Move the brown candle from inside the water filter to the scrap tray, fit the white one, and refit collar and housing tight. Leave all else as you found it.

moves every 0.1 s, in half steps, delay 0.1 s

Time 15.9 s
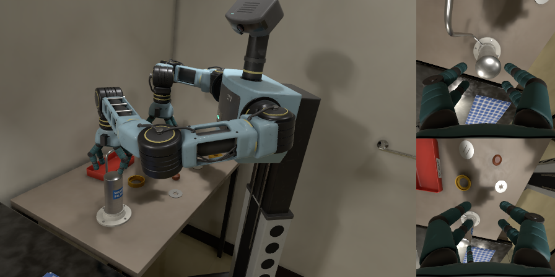C524 R467604478500600500599500484047t519468631i519531631m481531631r481469631e464559553 L436615436500600500599500487062t519539631i519461631m481461631r481539631e485567376

R504498500
hold
hold
hold
L504508500500508500500
L504518500500518500500
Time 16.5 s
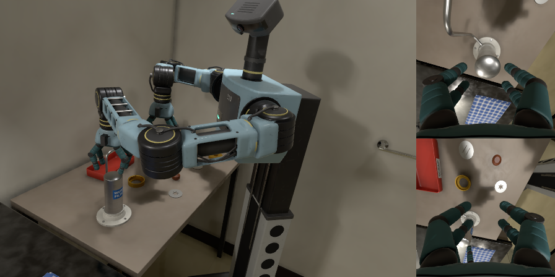C524 R468604478500600500599500484047t519468631i519531631m481531631r481469631e464559553 L436616435500600500599500486062t519539631i519461631m481461631r481539631e485567376

L507534501500532500500
L507542501498540501500
L507548501500544500500
L507548501500544500500
L505542502500538500500
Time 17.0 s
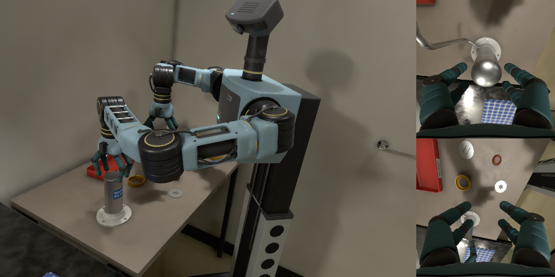C524 R468604478500600500599500484047t519468631i519531631m481531631r481469631e464559553 L437623436500600500593500463062t519539631i519461631m481461631r481539631e485569376

L504534500500530500500
L504520500500518500500
hold
hold
hold
